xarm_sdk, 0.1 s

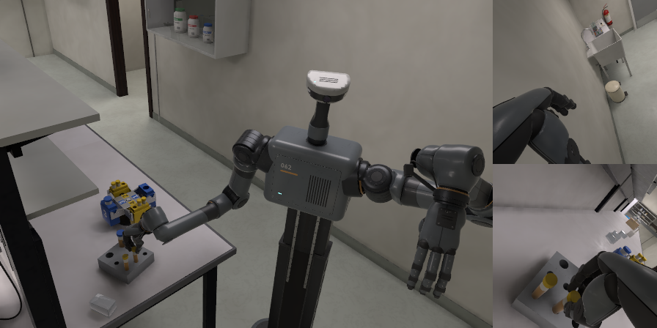R 299 -581 119, 0 -1 -100, -12 -99 1, 13, tips 17 32 123, 25 62 124, 6 61 124, -13 40 64. L 504 336 657, 0 0 -100, -100 0 0, 96, tips 17 13 122, 29 -106 123, 6 -107 125, -18 -107 121. Base. Camera 1189 210 1238, -79 -31 -53, -40 91 6
right.set_servo_cartesian([298.9, -581.1, 119.4, 179.7, 0.0, -6.9])
right.set_gripper_position(114)
right.move_thumb(17.0, 32.0, 122.9)
right.move_index(24.9, 62.0, 124.1)
right.move_middle(5.6, 60.7, 124.3)
right.move_ring(-13.2, 40.2, 63.5)
left.set_servo_cartesian([504.2, 336.1, 657.4, 180.0, 0.0, -90.0])
left.set_gripper_position(850)
left.move_thumb(16.9, 12.7, 121.9)
left.move_index(29.1, -106.0, 123.5)
left.move_middle(5.6, -106.9, 124.6)
left.move_ring(-18.0, -107.0, 121.0)
base.move(0.0, 0.0, 0.0)

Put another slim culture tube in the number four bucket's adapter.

right.set_servo_cartesian([299.0, -581.0, 121.3, 179.7, 0.0, -6.9])
right.set_gripper_position(0)
right.move_thumb(18.0, 45.0, 118.9)
right.move_index(24.9, 56.7, 122.5)
right.move_middle(5.6, 53.6, 121.3)
right.move_ring(-13.2, 40.2, 61.2)
left.set_servo_cartesian([504.2, 336.3, 657.4, 180.0, -0.1, -90.0])
